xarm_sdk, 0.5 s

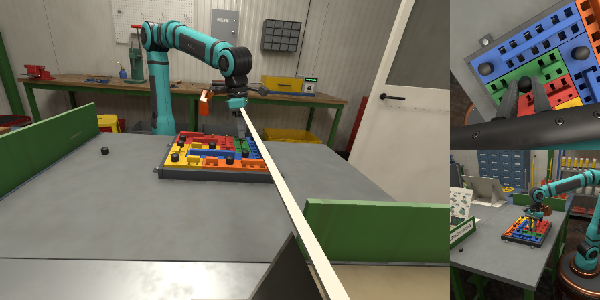R 543 175 78, 13 16 -98, 80 -60 0, 21. Camera 1130 -166 303, -83 40 -39, 40 91 7
arm.set_servo_cartesian([542.7, 174.7, 77.9, 179.8, -12.0, 53.5])
arm.set_gripper_position(162)

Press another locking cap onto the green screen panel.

arm.set_servo_cartesian([541.6, 175.6, 64.9, 179.9, -11.9, 53.5])
arm.set_gripper_position(0)
